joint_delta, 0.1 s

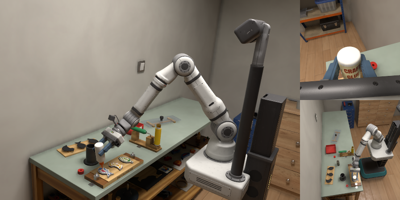R joints -38 33 114 117 36 34, 481 482 945, 19 82 -54, 97 -23 0, 41. Torso joints 474. Base. Camera -323 1311 1564, 52 -80 -29, -82 -56 8

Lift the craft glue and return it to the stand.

R505494496483499516498 B500500500
